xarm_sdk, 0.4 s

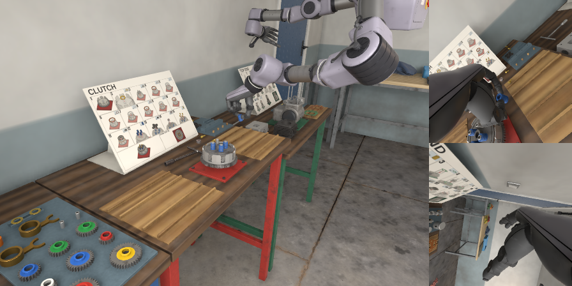R 643 -365 338, -59 -67 -45, 68 -71 16, 96, tips 15 -12 123, 26 105 124, 5 106 125, -16 106 122, -40 102 103. L 330 400 143, 0 0 -100, -100 0 0, 4, tips 15 -32 108, 22 -57 110, 5 -45 62, -12 -43 55, -28 -40 51. Base. Camera -268 1234 492, 60 -70 -40, -75 -66 2
right.set_servo_cartesian([642.8, -364.8, 338.4, 159.8, 61.5, 26.0])
right.set_gripper_position(850)
right.move_thumb(15.0, -12.1, 123.1)
right.move_index(25.9, 105.4, 124.4)
right.move_middle(5.0, 106.3, 125.3)
right.move_ring(-16.1, 106.2, 121.7)
right.move_little(-39.7, 102.0, 103.2)
left.set_servo_cartesian([330.0, 399.9, 142.5, -179.7, 0.1, -89.7])
left.set_gripper_position(32)
left.move_thumb(15.0, -32.2, 108.0)
left.move_index(21.8, -57.1, 109.7)
left.move_middle(5.0, -44.7, 62.4)
left.move_ring(-11.8, -43.1, 55.3)
left.move_little(-27.7, -40.0, 51.0)
base.move(0.0, 0.0, 0.0)

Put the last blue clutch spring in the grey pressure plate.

right.set_servo_cartesian([642.6, -364.7, 338.3, 159.8, 61.5, 26.0])
right.move_thumb(15.0, -12.0, 123.1)
left.set_servo_cartesian([328.8, 434.1, 141.4, -178.4, 3.2, -70.9])
left.set_gripper_position(0)
left.move_thumb(16.5, -39.9, 105.3)
left.move_index(20.8, -49.3, 104.9)
left.move_ring(-11.6, -42.3, 55.9)
left.move_little(-27.5, -40.1, 50.9)
base.move(0.0, -0.1, 0.0)
